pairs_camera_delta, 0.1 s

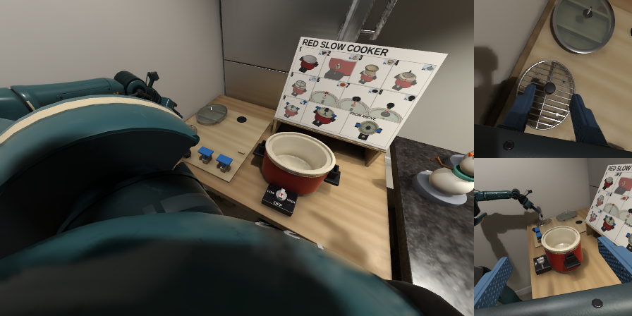R 485 26 192, -75 -36 55, 65 -57 51, 110. L -256 -170 640, 18 14 97, 95 24 -21, 45. Base. Head 50 49. Camera 502, 0 -66 -75

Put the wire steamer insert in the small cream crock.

R: position x=+0 y=+0 z=+0 | base forward=+0 left=+0 turn_left=+0.0
